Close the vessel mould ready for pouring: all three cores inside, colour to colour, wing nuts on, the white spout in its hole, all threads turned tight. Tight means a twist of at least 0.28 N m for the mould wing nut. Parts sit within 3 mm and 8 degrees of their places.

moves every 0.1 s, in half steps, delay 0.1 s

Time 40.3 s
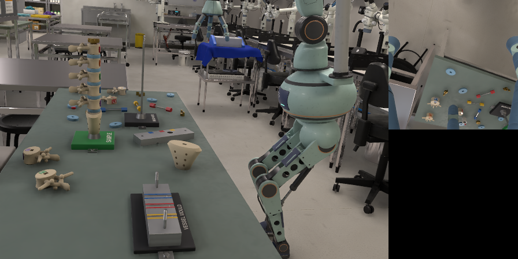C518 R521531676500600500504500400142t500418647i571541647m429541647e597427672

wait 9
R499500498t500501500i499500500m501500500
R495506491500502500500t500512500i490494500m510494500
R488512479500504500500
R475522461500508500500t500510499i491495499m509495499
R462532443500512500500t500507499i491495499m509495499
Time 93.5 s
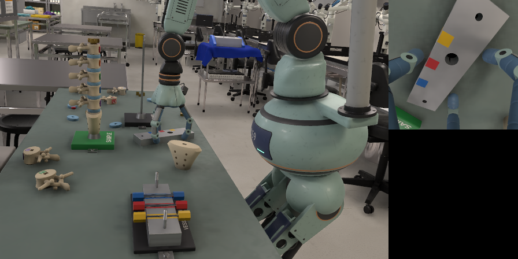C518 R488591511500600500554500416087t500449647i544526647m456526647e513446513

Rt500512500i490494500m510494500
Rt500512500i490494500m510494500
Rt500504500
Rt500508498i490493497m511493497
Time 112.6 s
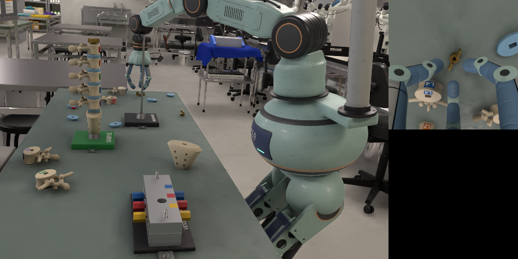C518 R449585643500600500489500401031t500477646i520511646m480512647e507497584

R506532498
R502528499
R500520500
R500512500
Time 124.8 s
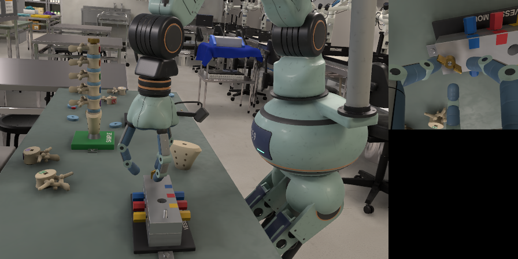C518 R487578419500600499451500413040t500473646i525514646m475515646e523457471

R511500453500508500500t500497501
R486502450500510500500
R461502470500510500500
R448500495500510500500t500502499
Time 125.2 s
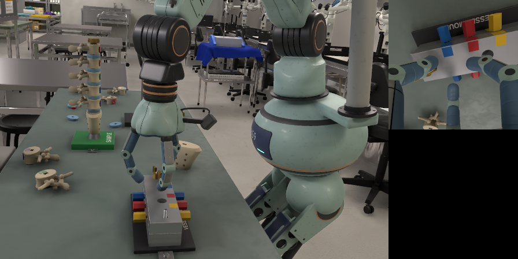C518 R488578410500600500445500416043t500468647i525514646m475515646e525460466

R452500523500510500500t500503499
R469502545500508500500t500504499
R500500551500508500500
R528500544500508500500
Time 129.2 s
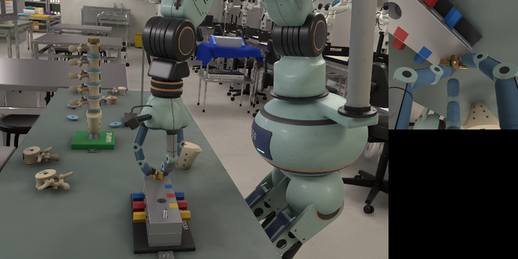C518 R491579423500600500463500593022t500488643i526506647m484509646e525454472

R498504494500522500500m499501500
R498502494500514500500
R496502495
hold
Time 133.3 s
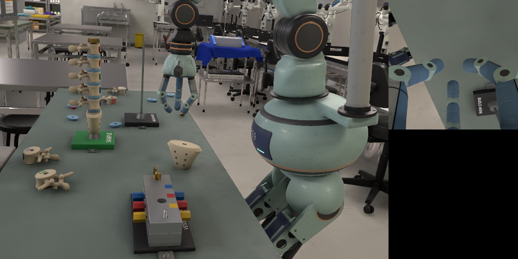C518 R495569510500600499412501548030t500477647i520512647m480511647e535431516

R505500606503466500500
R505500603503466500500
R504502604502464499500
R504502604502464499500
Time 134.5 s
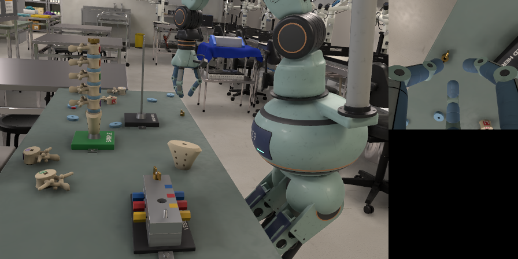C518 R497576578500600500404500473030t500477647i520512646m480511647e526440547

R499544508
R498526501
R499512498503500500500
hold
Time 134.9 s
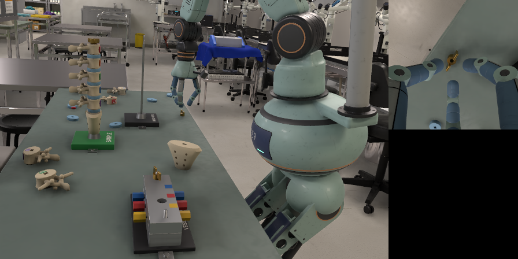C518 R497584580500600499405500468030t500477647i520512646m480511647e522444551

hold
hold
R501506502
R501512502
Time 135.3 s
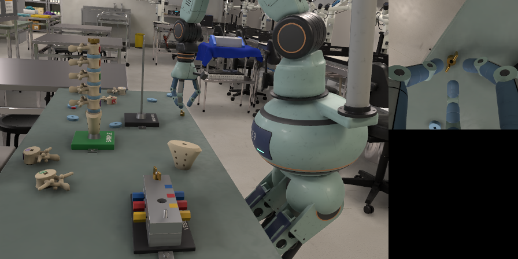C518 R497585580500600500405500468030t500477647i520512646m480511647e521444551

R500520503498498501500
R500526503
R501528502
R500526500
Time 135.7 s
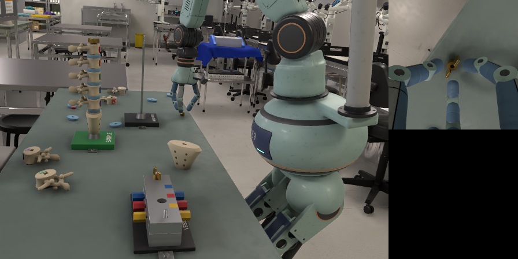C518 R497589580500600499405500467030t500477647i520512646m480511647e519447553

R500520500
R498510501
R500504500
hold
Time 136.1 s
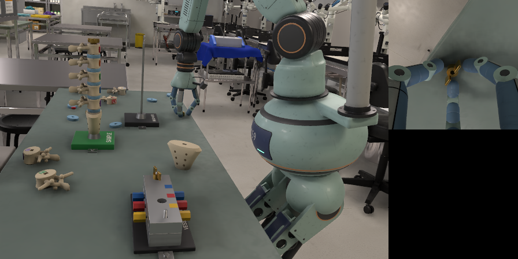C518 R497593580500600499405500467030t500477647i520512646m480511647e517450555

Rm500501500
hold
Rt500505500i496498500m504498500
hold
Rt500505500i496497500m504498500
Rt500505500i496497500m504497500
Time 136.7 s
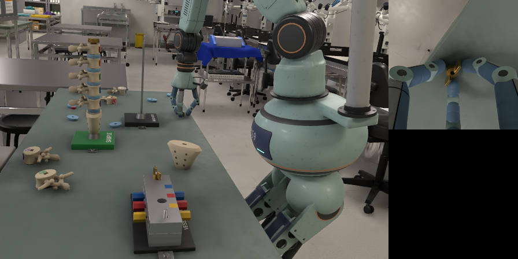C518 R497593580500600500405500467023t500481647i517510647m483510647e517450555

Rt500505500i496497500m504498500
Rt500505500i496498500m504498500
Rt500500499i495497500m505497500
Rt500499500i500500499
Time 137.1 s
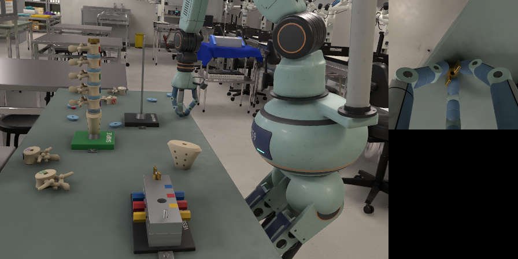C518 R497593580500600500405500467016t500485647i514508647m486509647e517450555

Ri500500499m505497499
Rt500501500m506497500
R500502500m505497499
Rm506496499
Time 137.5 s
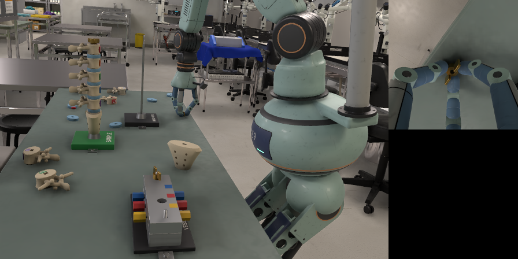C518 R497592580500600500405500467014t500483647i514508646m489507648e517449555

Rm506496499
Rt500504498i498499499m504497498
Rt500508496i494497497m507495495
Rt500510496i492495496m509494494
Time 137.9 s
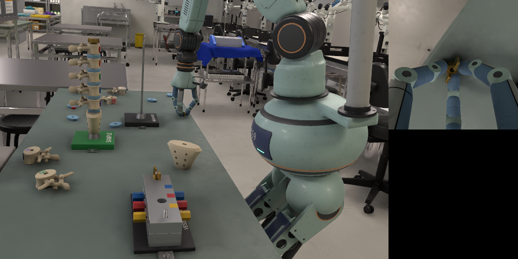C518 R497592581500600500405499467013t500483648i514508646m491506648e517449555

R500500500t500508496
R500488500t500508497i494495497
R500472500m508493495
R500444497
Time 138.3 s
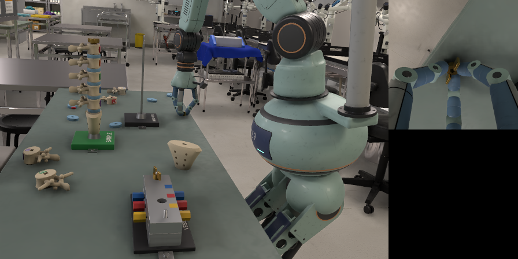C518 R497592580500600499405500467011t500484647i512507645m492506647e518449554

R499418493500496500500
R500410472500488500500
R499416447500482500500
R498442420500472500500
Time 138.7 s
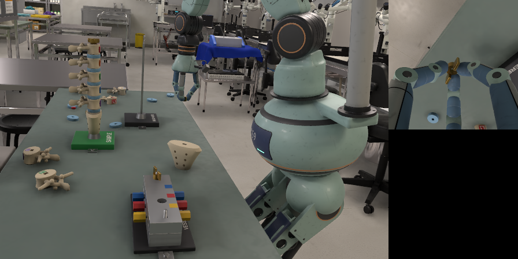C518 R497573576499600500408499462011t500484647i512507646m492506647e531435542

R497470400500464500500
R497488393500462500500
R496496388500462500500
R496500388499462498500i495495497m507492495
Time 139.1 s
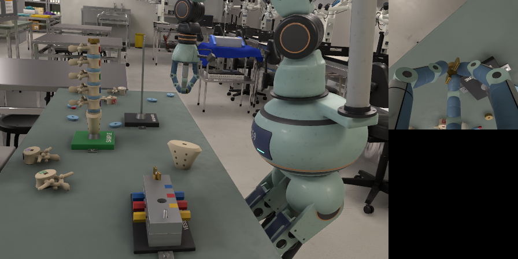C518 R497567554499600501421500439011t500484647i512507646m492506647e537430529

R496500388497460500500
R496500388498460501500
R497502387498460501500
R497502390497462500500
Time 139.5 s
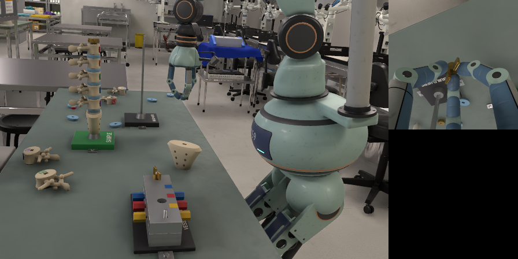C518 R497567533499600501439500420011t500483647i512507645m492505647e539429523

R496500388499462498500
R496500388500462500500
R498502384498460501500
R497502387497460500500
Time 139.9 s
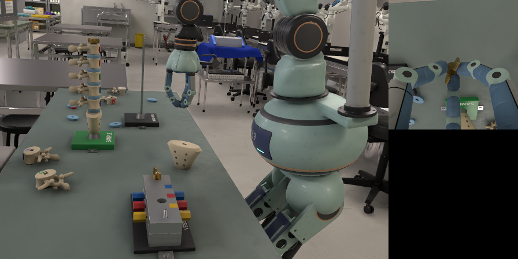C518 R497567506499600502469501405011t500483647i512507645m492505647e539429513

R497500387497460500500i496495497
R497500387498462501500
R497502387500462500500
R496502386499460498500
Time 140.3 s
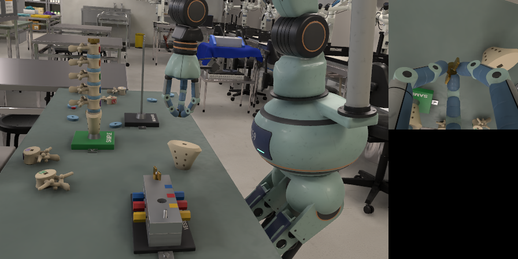C518 R497567484498600501494501400011t500483647i512507645m492505647e538431507

R497502387499460498500
R497502387497460500500
R497502387498460501500
R497502390500462500500
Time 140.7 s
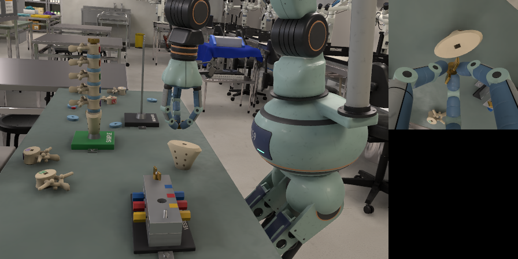C518 R497567456498600501528502404011t500483647i512507645m492505647e534436493

R497500390499462498500
R497500390499462498500
R498500392500462500500t500509496i497495498m506492496
R500502390498462501500
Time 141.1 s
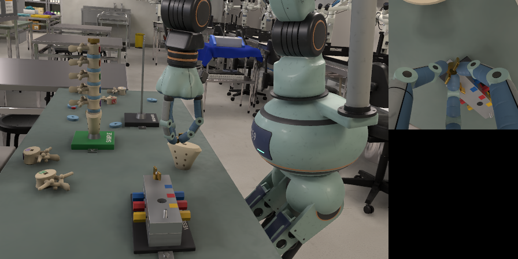C518 R497567435498600501552502415011t500483647i512507645m492505647e532442483

R498502392498462501500
R497500390500460500500
R497500390500462500500
R497504390500466500500
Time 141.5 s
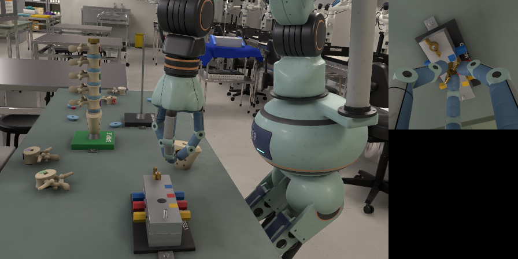C518 R497567407498600502577503437011t500483647i512506646m492505647e531455466

R497510400498472501500
R498518417498478501500
R500526442498484501500
R500528467
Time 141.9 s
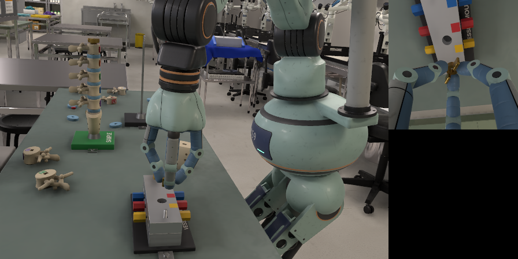C518 R496569389497600502588503452011t500483647i512506646m492505647e531465456

R497522490
R497512500
hold
hold
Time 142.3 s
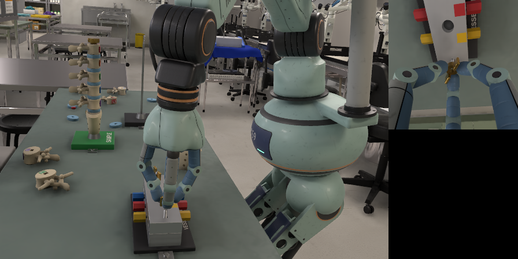C518 R496574385497600501589503455011t500483647i512506646m492505647e531470453

hold
R502502499
R500504497
R500508497
R500510497
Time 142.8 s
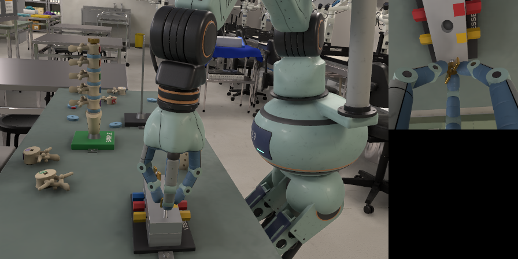C518 R496574384497600501589503455011t500483647i512506646m492505647e531471453

R500514497
R500514497
R500514500
R500510500
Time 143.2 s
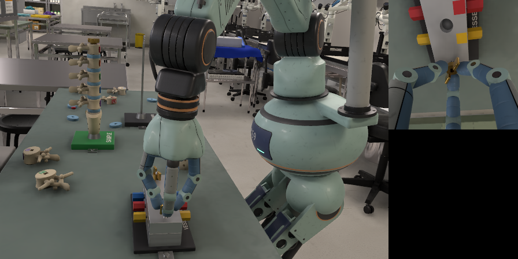C518 R496577384497600501589503455011t500483647i512506646m492505647e531472452

R500508500
hold
hold
R500502500499538496500
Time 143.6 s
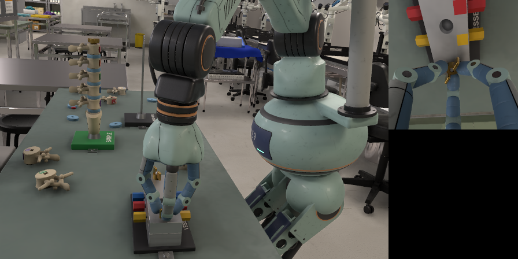C518 R496578384497600501589503455011t500483647i512506646m492505647e530473452

R500502500498578494500
R500502500498598497500t500510495i497497498
R503502500499602498500
R504502502499592498500
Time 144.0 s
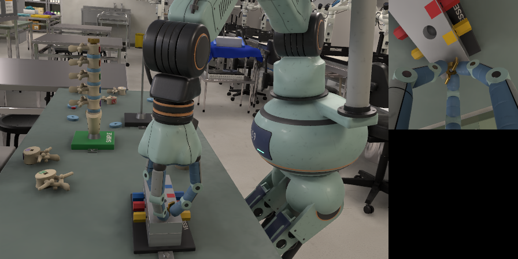C518 R496578384500600500558500418011t500483647i512506645m492505647e529474452

R504502499500578500500
R504502499500546500500i499497500m508493495
hold
hold
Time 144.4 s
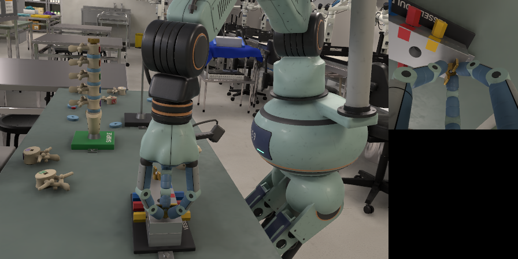C518 R496578384500600500506500400011t500483647i512506645m490505647e529474452

R504500502t500508497i499498499m506494496
R504498505t500503499i500499499m502498499
R502496503t500499500i501500500m499500500
R504496499502500499500t500496500i503501500m498501500
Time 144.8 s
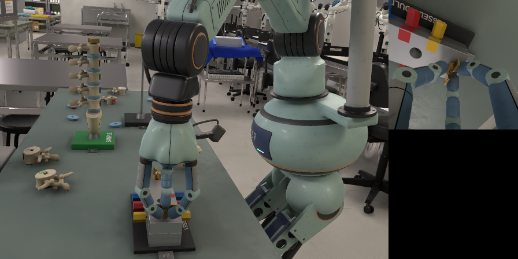C518 R496578384500600500506500400012t500483647i512507646m489506648e529473452

R523496490502504499500t500494500i505502500m496501499
R538496477500508500500t500486500i512507501m484509498
R523498459500508500500t500490500m484510497
R499500444500508500500t500495500m489507499
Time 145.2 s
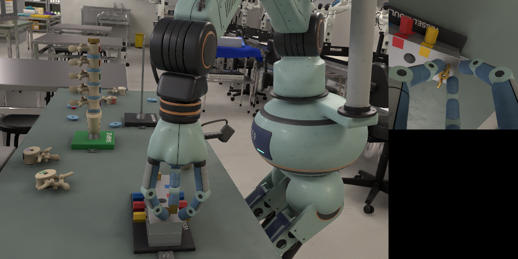C518 R500577382500600500503500400025t500476647i517509646m484508647e531473451

R470502452500510500500t500501499m497502500
R452502474498510501500t500503499m502500501
R450502504498510501500t500504499i501501500
R458500531500508500500t500503499
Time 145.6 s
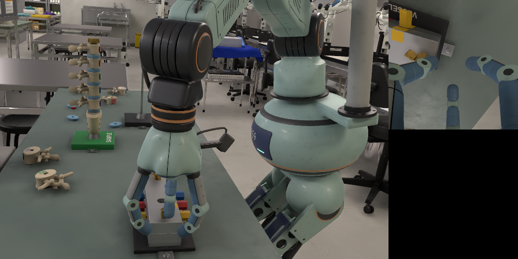C518 R495577373500600501496501400043t500470647i524514647m473515647e530485446

R483500546500508500500
R511500550498508501500
R536500533500508500500t500498501
R549500507500510500500t500497501
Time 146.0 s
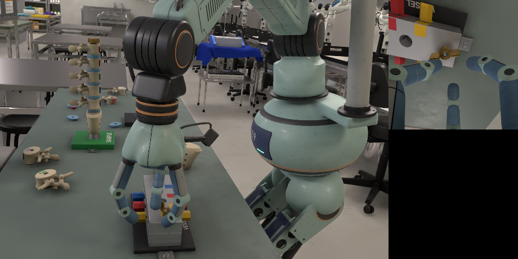C518 R491578381500600500489500401040t500474645i525514647m475515647e528478451

R543502476500510500500
R526500456500510500500t500497501
R496500453500510500500
R469502458500510500500
